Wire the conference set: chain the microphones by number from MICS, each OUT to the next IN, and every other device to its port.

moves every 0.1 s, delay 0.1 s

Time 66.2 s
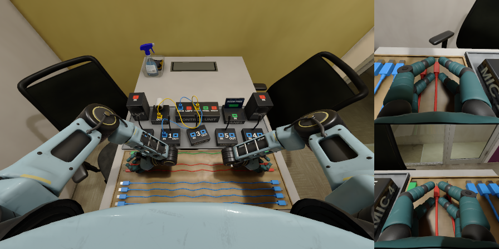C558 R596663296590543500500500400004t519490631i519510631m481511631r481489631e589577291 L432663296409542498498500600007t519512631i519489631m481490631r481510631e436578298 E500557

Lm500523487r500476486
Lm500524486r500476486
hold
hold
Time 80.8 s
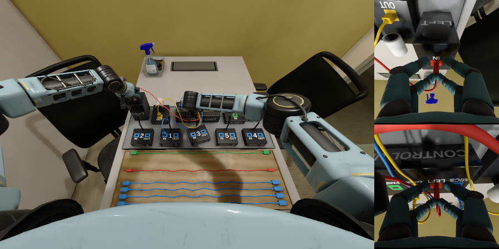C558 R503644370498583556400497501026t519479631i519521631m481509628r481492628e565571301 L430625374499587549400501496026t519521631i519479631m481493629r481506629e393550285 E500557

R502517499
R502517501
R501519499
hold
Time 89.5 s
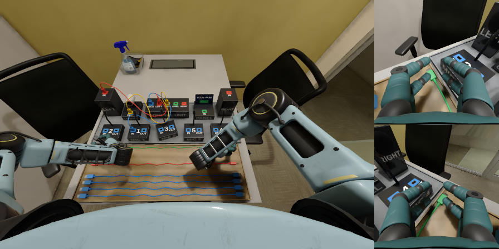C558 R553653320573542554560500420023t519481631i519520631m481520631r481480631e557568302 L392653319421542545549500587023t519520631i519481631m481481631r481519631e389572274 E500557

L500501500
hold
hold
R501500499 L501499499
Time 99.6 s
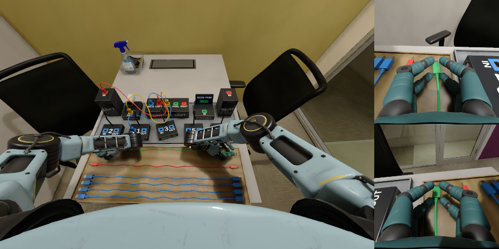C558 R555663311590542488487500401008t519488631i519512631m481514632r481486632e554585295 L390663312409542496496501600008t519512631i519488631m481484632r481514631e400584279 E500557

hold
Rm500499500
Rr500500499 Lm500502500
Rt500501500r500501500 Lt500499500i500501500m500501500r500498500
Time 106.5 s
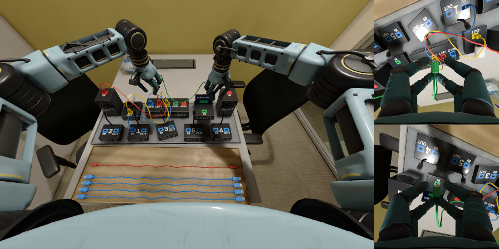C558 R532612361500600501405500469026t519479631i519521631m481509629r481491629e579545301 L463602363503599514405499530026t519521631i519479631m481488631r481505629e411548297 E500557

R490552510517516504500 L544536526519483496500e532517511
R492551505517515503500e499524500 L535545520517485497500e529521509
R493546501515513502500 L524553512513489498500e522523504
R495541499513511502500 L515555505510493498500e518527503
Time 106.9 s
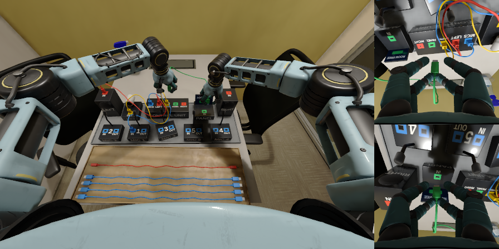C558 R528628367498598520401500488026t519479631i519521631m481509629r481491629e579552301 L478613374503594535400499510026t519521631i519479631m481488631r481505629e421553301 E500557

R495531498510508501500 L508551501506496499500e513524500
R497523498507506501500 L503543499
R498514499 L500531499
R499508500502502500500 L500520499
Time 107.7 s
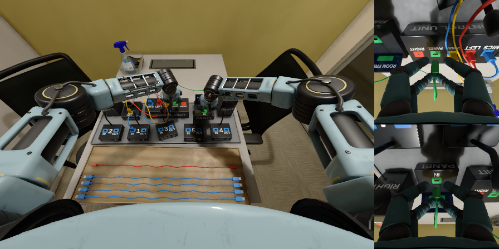C558 R527642368500594533400500500026t519479631i519521631m481509629r481491629e577558301 L482634376502590543400500503026t519521631i519479631m481488631r481505629e427563301 E500557

hold
hold
hold
hold
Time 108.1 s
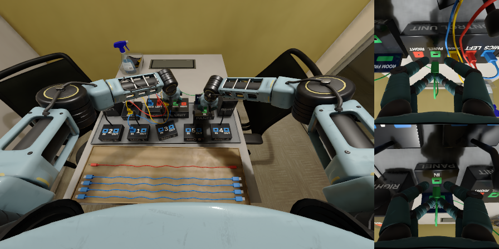C558 R527642368500594533400500500026t519479631i519521631m481509629r481491629e577558301 L482635376502590543400500503026t519521631i519479631m481488631r481505629e427563301 E500557

R499499499
hold
hold
hold
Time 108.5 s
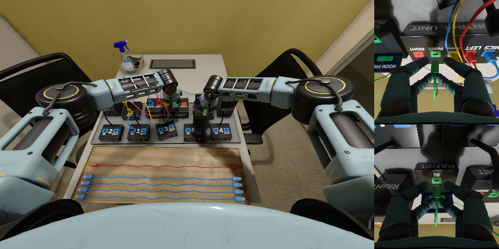C558 R526642368500594533400500500026t519479631i519521631m481509629r481491629e577558301 L482635376502590543400500503026t519521631i519479631m481488631r481505629e427563301 E500557

hold
hold
hold
hold
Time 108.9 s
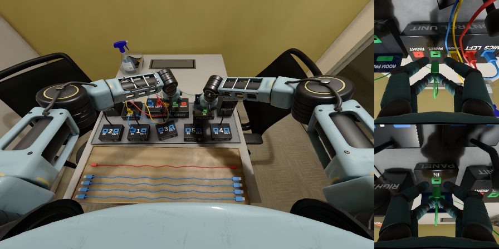C558 R526642368500594533400500500026t519479631i519521631m481509629r481491629e577558301 L482635376502590543400500503026t519521631i519479631m481488631r481505629e427563301 E500557

R500505499503499499500 L499506497505499500500
R501511499505498499500 L499512496509499499500
R500514499505498499500 L500514495508499499500
R500513499 L500513497
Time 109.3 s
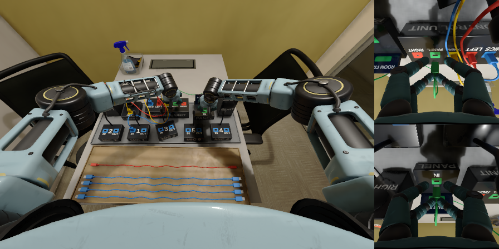C558 R526644368500593536400500499026t519479631i519521631m481509629r481491629e577559301 L481637376501588548400500502026t519521631i519479631m481488631r481505629e426564301 E500557

R500510500 L500510499
R500508501 L500508501
R500506502 L501506502
R500505502 L501505503
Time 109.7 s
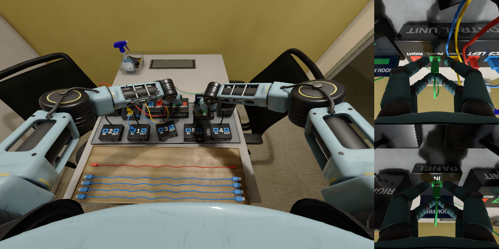C558 R527648369500593538400501499026t519479631i519521631m481509629r481491629e576561301 L482640376502587550400501502026t519521631i519479631m481488631r481505629e426566300 E500557

R500504503 L500505504
R500504503 L500504505
R500504499 L500504502
R500504495 L500504499
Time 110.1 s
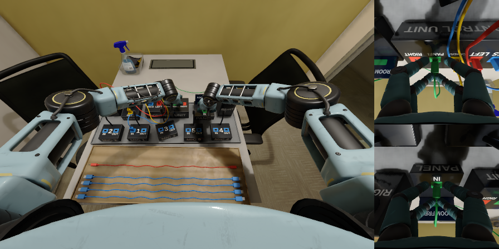C558 R526649370500592538400501498026t519479631i519521631m481509629r481491629e575562301 L482642378502587550400501502026t519521631i519479631m481488631r481505629e428568301 E500557

R500504494
L500504498
L500503498500500500500
R501503499 L500503499
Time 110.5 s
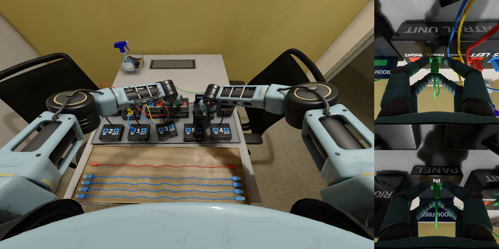C558 R526650370500592539400501499026t519479631i519521631m481509629r481491629e575563302 L482643378502586551400501502026t519521631i519479631m481488631r481505629e429568301 E500557

hold
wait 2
R500506499 L500507499
R500510499 L500510499
R500514499 L500514499
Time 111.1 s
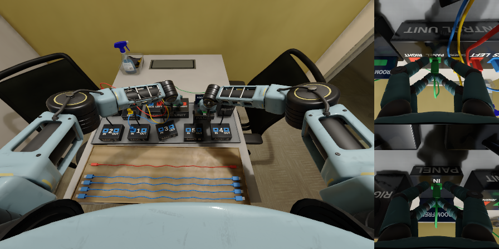C558 R526650370500592539400501499026t519479631i519521631m481509629r481491629e575563302 L482643378502586551400501502026t519521631i519479631m481488631r481505629e429568301 E500557

R501516499 L499516500
R501518500 L499518500
R500518499 L499518500
R501519499 L499518500
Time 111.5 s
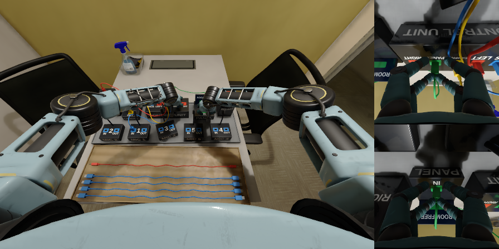C557 R526652371500592540400501499026t519479631i519521631m481508629r481491629e574565303 L482645379502585552400501502026t519521631i519479631m481488630r481505629e430570302 E500557

R501518499
R501513499 L500512500
R501508499 L500507500
R501502500 L500502501
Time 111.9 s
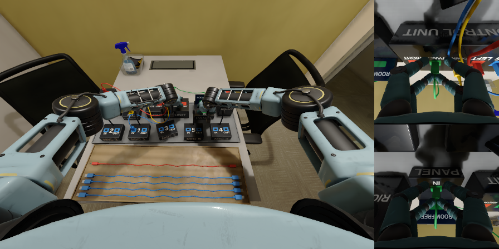C557 R526652372500591541400501499026t519479631i519521631m481508628r481490628e574565304 L482645380503585553400502502026t519521631i519479631m481488629r481505628e430571303 E500557

R501498500 L500497500
R501497499 L500496500
hold
hold
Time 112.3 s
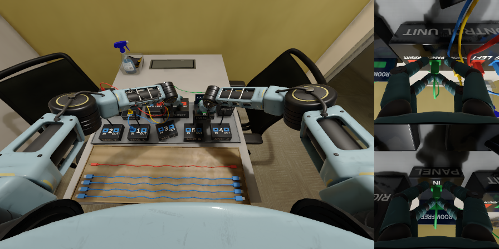C558 R526651370500592539400501498026t519479631i519521631m481509629r481491629e575564301 L482644378502586551400501502026t519521631i519479631m481487630r481505628e429569301 E500557

hold
R500498498
hold
R500496498t500502500i500499500m500513502r500487502 L500495498t500499500i500502500m500491501r500518503e502495502
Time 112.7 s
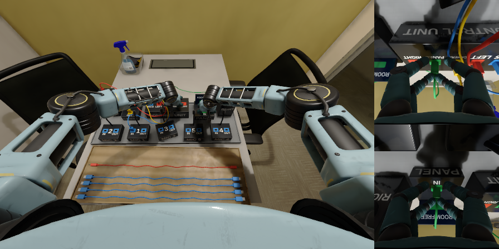C558 R526651369500593538400501498026t519479631i519521631m481509629r481491629e575563300 L482644377502586550400501502026t519521631i519479631m481487630r481505628e429569300 E500557

R500492498m500515503r500485502 L500489498m500490501r500521503
R500484498499499500500m500517503r500484502 L499478498499501500500m500489501r500523503
R500477499497497500500m500506501r500495501e503486501 L498468498496503500500m500496501r500508501
R501468499495495500500m500499500r500501500 L495457497493506501500r500499500
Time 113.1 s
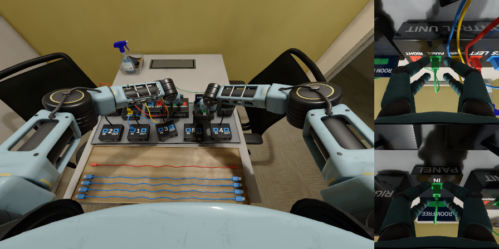C558 R526648369500593537400501498023t519481631i519520631m481523632r481477631e576562301 L482640377502587550400501503024t519520631i519480631m481479631r481524631e428566301 E500557

R503459497492492499500 L490450493489510501500m500502500r500495500
R505455492489488498500 L483450485486513502500
R507454486485484498500 L474455477483516503500
R509460478482481497500r500501500 L465466469481518504500
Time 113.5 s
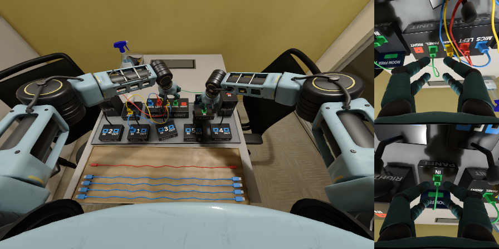C558 R528636367498596529401502488023t519481631i519520631m481520631r481479631e579556301 L478625375505592539401500513023t519520631i519481631m481480631r481520631e422559301 E500557

R512467471480480496500 L457477463480518505500
R514476463479479494500 L452486458479519506500
R516485456479478493500 L449492455479519507500e470490486
R517490452479478491500 L448495454479519508500
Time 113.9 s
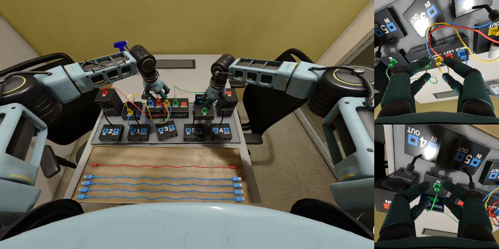C558 R532625358499600507406502466023t519481631i519520631m481520631r481480631e583550300 L464617363505598517406499533023t519520631i519481631m481480631r481520631e411554297 E500557

R518494449480478490500 L447496453480519509500
R519496449480478489500 L447496453480519510500
R518498448481478488500 L448497453481519512500
R517500448482478486500 L448498453481519513500
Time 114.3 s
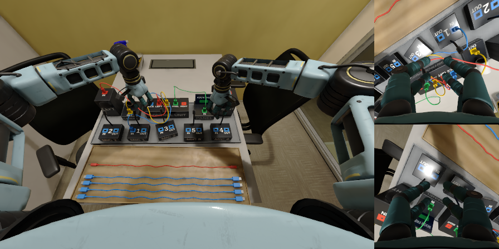C558 R538623342510599487417501444023t519481631i519520631m481520631r481480631e586548298 L447616348497600496415500553023t519520631i519481631m481480631r481520631e402551292 E500557

R517502448483478485500e495495502 L448499453482519514500
R517504449483478484500 L448500453482519515500
R516507449484478483500 L448502453483520516500
R515510449486478482500 L449505452484520517500
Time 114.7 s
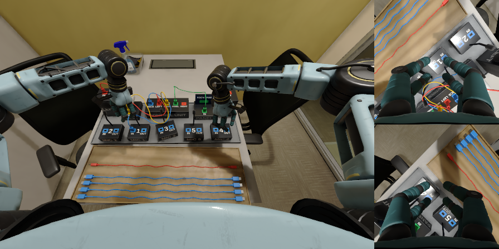C558 R543624325531591474434501425023t519481631i519520631m481520631r481480631e586547298 L430615332479596479429499570023t519520631i519481631m481480631r481520631e394550286 E500557

R514514449487478481500 L449508452485520518500e483499482
R513518451488478480500 L451512452486520519500
R512522453489478480500 L452517453487520520500
R510528457491478480500 L454523454488520521500
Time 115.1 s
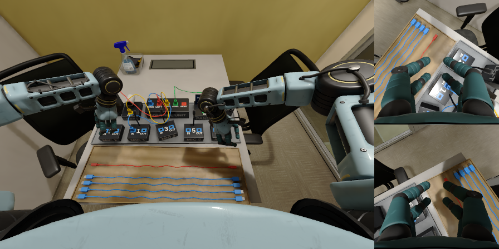C558 R548629309556578473455501411023t519481631i519520631m481520631r481480631e582549300 L413619317456585473446499584023t519520631i519481631m481480631r481520631e388550279 E500557

R508533460493478480500 L456530456490520521500
R506537466494478480500 L461537459491520522500
R503539471495479480500 L466545462492520522500
R501538478497481482500 L473551468493520522500
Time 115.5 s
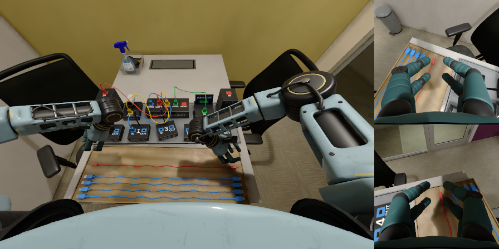C558 R551639297578561484479501402023t519481631i519520631m481520631r481480631e571557303 L398629304431569477467499594023t519520631i519481631m481480631r481520631e384554274 E500557

R500535484498484485500 L481554474495519521500e518528519
R500530489499487488500 L488551481496517518500
R501523493499490492500 L494544487498515515500
R501515496500494495500 L497534492499511511500
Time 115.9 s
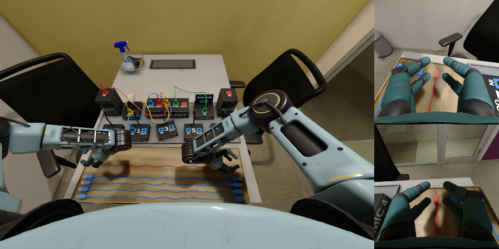C558 R552650292589545497497500400023t519481631i519520631m481520631r481480631e557569301 L391645296414550489487500599023t519520631i519481631m481480631r481520631e389562278 E500557

R502509497 L498523495499507507500
R503505498 L499514497
L499507498500502501500
hold
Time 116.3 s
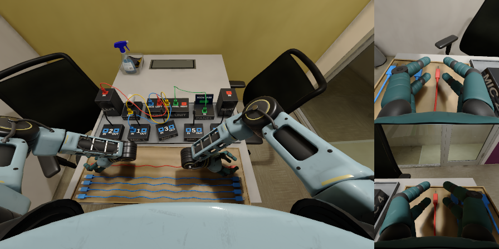C558 R552653292591542500501500400023t519481631i519520631m481520631r481480631e553573300 L390653295409542495495500600023t519520631i519481631m481480631r481520631e395570282 E500557

R501501499 L500501499
hold
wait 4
R502500500
hold
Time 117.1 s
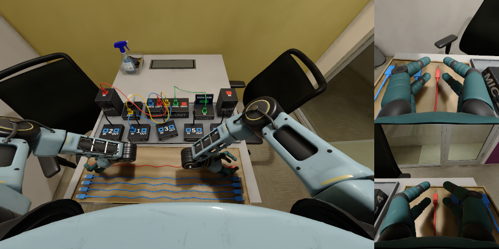C558 R552653292591543500501500400023t519481631i519520631m481520631r481480631e553574300 L390653295409542496496500600023t519520631i519481631m481480631r481520631e395570282 E500557

hold
hold
R501505500t500506500i500495500m500494500r500505500 L501504499500501500500t500495500i500506500m500505500r500494500
R501510501 L501509500500502500500
R500516501t500506500i500495500m500494500r500505500 L501515500500504500500t500495500i500506500m500505500r500494500
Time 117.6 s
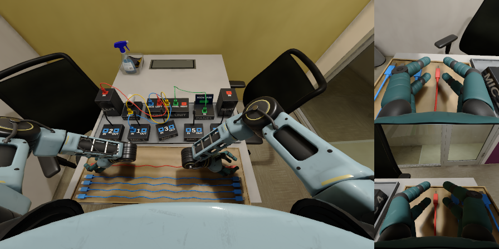C558 R552654292591542500501500400021t519482631i519519631m481519631r481481631e553574300 L390654295409542496496500600021t519519631i519482631m481481631r481518631e395570282 E500557

R500519502t500502499i500498499m500497499r500502499 L500518501500504500500t500496499i500507498m500507498r500493498
R500518501500500500500t500510496i500485494m500484494r500515494 L500517500500504500500t500482492i500527486m500527486r500473486
R501515500t500501500i500498500m500498500r500502500 L500514500t500492497i500513495m500512495r500487495
R502511500t500507497i500489496m500488495r500511496 L500511499t500485492i500522486m500522487r500478486
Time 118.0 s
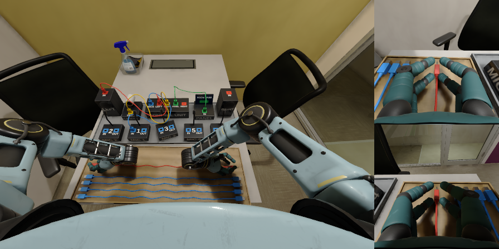C558 R552659293591542500500500400006t519489630i519512630m481511630r481488630e552578298 L390659296409542500500500600000t519509629i519494629m481493628r481506629e397574283 E500557

R503509500t500496502i500505503m500506502r500496503 L499508500t500505502i500491503m500494503r500507503
R503506499r500496502 L498506500t500505503m500493503r500508503e499506496
R504504499 L498503499r500509504e497506494
L498501499i500495502r500507502e496504494
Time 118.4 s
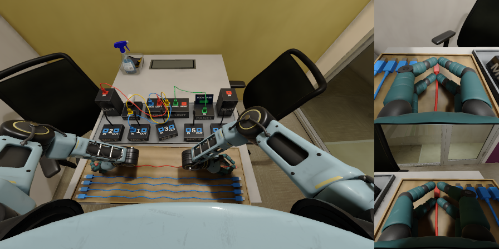C558 R553663293591542500500500400004t519490630i519510630m481510630r481490630e551580297 L389663296409542501501500600002t519511630i519492629m481491630r481508629e398576283 E500557

Rt500499500i500501500 Li500498501m500499501r500502501
hold
Lr500499500
hold
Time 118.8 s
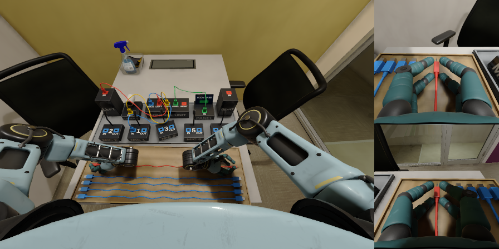C558 R553663293591542500500500400008t519488631i519512631m481512631r481488631e551580297 L389663296409542501501500600009t519513631i519488631m481488631r481513631e397577281 E500557

hold
R500500499
hold
Rr500499501
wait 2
Rt500503499i500495498m500495498r500505498 Lt500496499i500504499m500505498r500494498
Rt500513494i500480491m500480491r500520490 Lt500487494i500517492m500519491r500481491
Rt500523487i500467478m500467479r500534477 Lt500479489i500530482m500531481r500469481
Rt500525484i500465473m500463471r500539470 Lt500479487i500531479m500533477r500467477
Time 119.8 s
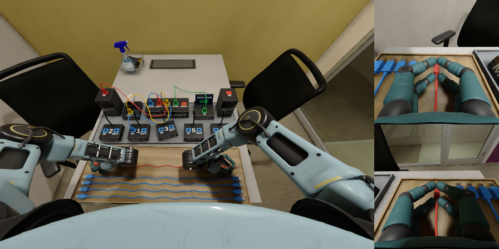C558 R553663293591542500500500400000t519493629i519505628m481508629r481491630e551580297 L389663296409542501501500600000t519506629i519494628m481491630r481509630e397577281 E500557

Rt500521487i500470478m500466475r500536474 Lt500505502i500495503m500498501r500502501
Rt500519489i500473480m500468477r500534476 Lt500505503m500497502r500503502
Rt500518490i500474482m500469479r500532478
Rt500517490i500475483m500471480r500531479
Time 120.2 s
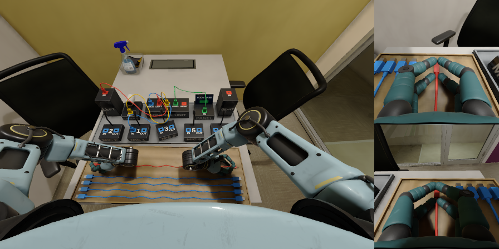C558 R553663293591542500500500400000t519494628i519504628m481508629r481492630e551580297 L389663296409542501501500600001t519509630i519492630m481490631r481511631e397577281 E500557

Rt500516491i500476484m500471481r500530480
Ri500477485m500472482r500529481 Lm500501500
Rt500515492m500473483 Lt500509500i500491500m500508496r500492496
Rr500529482 Lt500511500i500488500m500515492r500481490
Ri500478485 Li500490500m500516491r500476487
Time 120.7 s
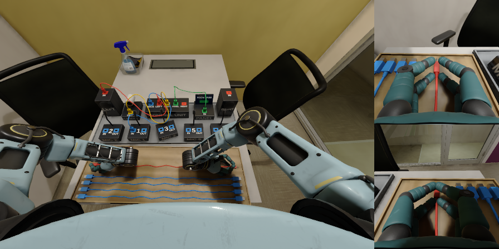C558 R553663293591542500500500400000t519494628i519504628m481508629r481491630e551580297 L389663296409542501501500600007t519512631i519489631m481490631r481510631e397577281 E500557

Ri500478486r500528482 Lm500521487r500476486
Lm500524486
Rm500474484r500528483
Rt500514492
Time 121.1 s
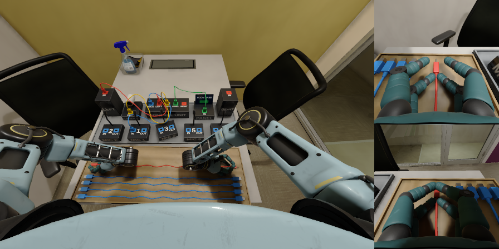C558 R553663293591542500500500400000t519494628i519504628m481508629r481491630e551580297 L388663296409542501501500600026t519521631i519479631m481491630r481508630e397577281 E500557

hold
Ri500479486
hold
Ri500478486
hold
hold
Rt500485503i500516503m500484489r500516490
Ri500517503m500483489
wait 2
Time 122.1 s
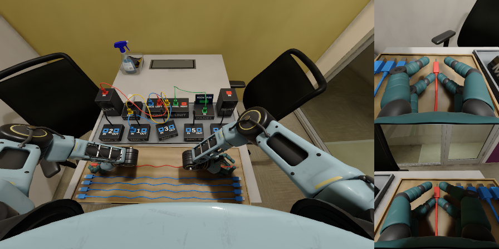C558 R553663293591542500500500400017t519482631i519515630m481508629r481491629e551580297 L388663296409542501501500600026t519521631i519479631m481491630r481508630e397577281 E500557

Rm500484490
hold
hold
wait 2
R500495499500501501500 L501493499500499499500
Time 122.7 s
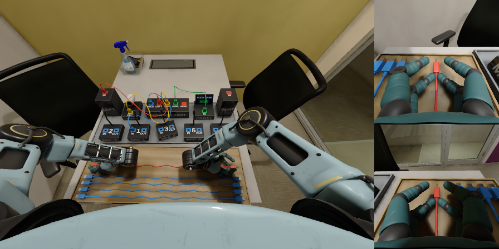C558 R553663293591542500500500400025t519479631i519521631m481509628r481491629e551580297 L388663296409542501501500600026t519521631i519479631m481491630r481508630e397577281 E500557

R500490499500502502500 L502485499500498498500
R500482500500505504500 L503472500501495495500
R499475501501507506500 L505460501501492492500
R499467502501510509500 L509448504501488489500
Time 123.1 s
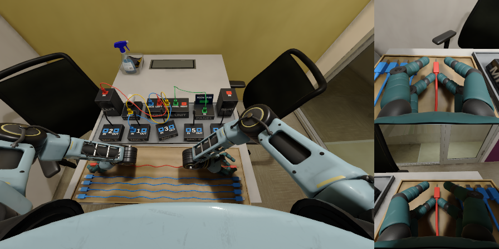C558 R553660293590544498498500400025t519479631i519521631m481509628r481491629e553578298 L389659296411545499499500600026t519521631i519479631m481491630r481508630e395574280 E500557

R499459503502512512500 L514439506502485486500
R499453506503514515500 L519435510503483484500
R499449508503516516500 L524434513504482483500
R499447511504518517500 L528437518504481482500
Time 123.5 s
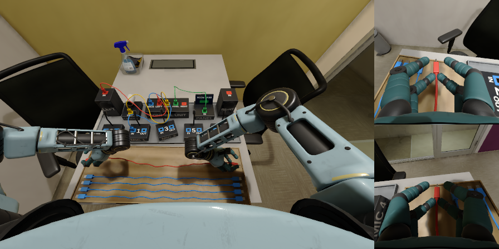C558 R552649294583555489486501401025t519479631i519521631m481509628r481491629e563566302 L393642297419558487484499599026t519521631i519479631m481491630r481508630e386562274 E500557

R499447514505518517500 L533441522505481482500
R500448518506519517500 L537446527506481482500e502477507
R502451522506519517500 L541450530507481483500e508475516
R503453527507519517500 L545456533509481483500
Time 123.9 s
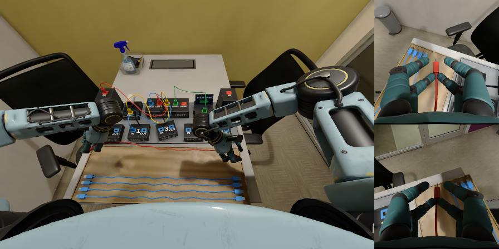C558 R551632298567571477467501406025t519479631i519521631m481509628r481491629e579552302 L403623304437574476463499593026t519521631i519479631m481491630r481508630e383554272 E500557

R504456530508519516500 L548461536510480483500
R505459534510518516500 L549467538511480484500
R506463537511518515500 L550472539511481484500e520487523
R507467540512519515500e524486483 L551478540512481485500e522490524
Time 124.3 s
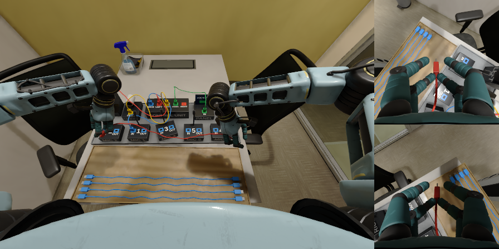C558 R551618307546584472447501415025t519479631i519521631m481509628r481491629e592543296 L418610316458587473443499582026t519521631i519479631m481491630r481508630e387549278 E500557

R508471543512519514500 L552481541513481485500
R508474545513519513500 L553485542514481486500
R509479547514518513500 L554489543515481487500
R509483548515518512500 L554492543516481488500
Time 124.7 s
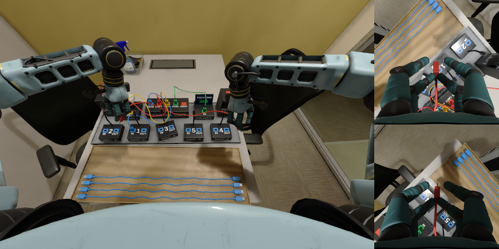C558 R553608321526594476430501429025t519479631i519521631m481509628r481491629e599539290 L435603329478595478427499568026t519521631i519479631m481491630r481508630e394545286 E500557

R510486549516518511500 L554495543517481489500
R510489549517519510500 L554497543517482490500
R510492550517519509500 L554499543518482491500
R509495550518519508500 L554501543518482492500
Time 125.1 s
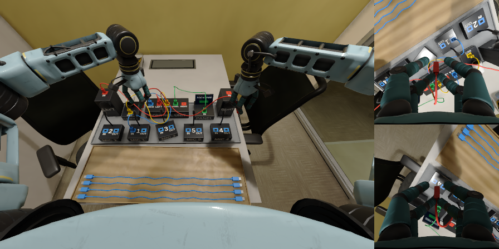C558 R555603338509599489416502445025t519479631i519521631m481509628r481491629e602538288 L453601344493599492414498551026t519521631i519479631m481491630r481508630e403546293 E500557

R508498550518518508500 L555503542518482492500
R507501550518518507500 L555505541518482493500
R506504549519518506500 L555508540519482494500
R504509547519518504500 L554514538519482495500
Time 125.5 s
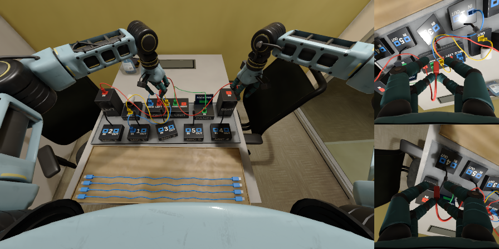C558 R558602355500600507407502465025t519479631i519521631m481509628r481491629e602540288 L471602359501599511405498532026t519521631i519479631m481491630r481508630e415547299 E500557

R503514543519518503500e491506508 L551521536519482497500e548511513
R501518537518516503500 L544532531518484497500e546515509
R499520530516514502500 L536542525517486498500e542519506
R498521522513512501500 L525551516514489499500
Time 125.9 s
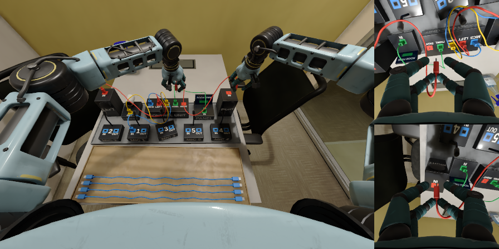C558 R559606371499596527401503485025t519479631i519521631m481509628r481491629e599542290 L488608371501595530401498512026t519521631i519479631m481491630r481508630e430550303 E500557

R497520515511510501500 L516554508510492499500
R497517509508507500500 L508551502507495499500
R498512505506505500500 L503544499
R498508502 L500532499
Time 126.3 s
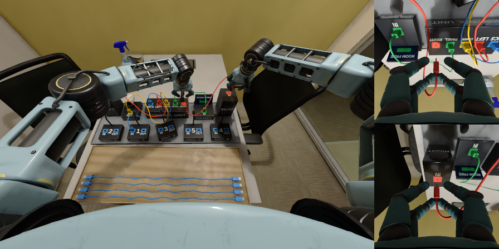C558 R559612378502592539400503497025t519479631i519521631m481509628r481491629e597545292 L495624376499591541400498501026t519521631i519479631m481491630r481508630e439558303 E500557

R499505501 L499521500
L499511500
L499505500
R499500500 L499502500
